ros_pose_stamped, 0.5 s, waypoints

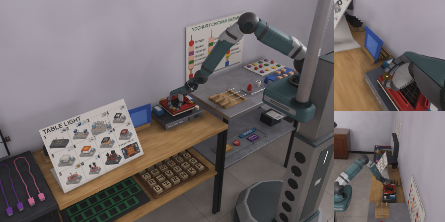R 493 473 120, -8 30 -95, 91 40 5, 21, tips 12 29 124, 23 65 125, 6 64 124. Base. Camera -704 1294 1033, 71 -46 -54, -56 -83 -3
pose: {position: {x: 0.4930, y: 0.4727, z: 0.1205}, orientation: {x: -0.535, y: -0.830, z: -0.105, w: 0.117}}
gripper: {position: 0.0205}
thumb: {thumb_x: 0.0117, thumb_y: 0.0287, thumb_z: 0.1239}
index: {index_x: 0.0234, index_y: 0.0649, index_z: 0.1253}
middle: {middle_x: 0.0060, middle_y: 0.0635, middle_z: 0.1244}
base: {forward: 0.0000, left: 0.0000, turn_left: 0.000}

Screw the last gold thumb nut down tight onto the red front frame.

pose: {position: {x: 0.4922, y: 0.4747, z: 0.1197}, orientation: {x: -0.533, y: -0.832, z: -0.101, w: 0.117}}
gripper: {position: 0.0343}
thumb: {thumb_x: 0.0150, thumb_y: 0.0231, thumb_z: 0.1239}
index: {index_x: 0.0234, index_y: 0.0698, index_z: 0.1252}
middle: {middle_x: 0.0061, middle_y: 0.0750, middle_z: 0.1255}
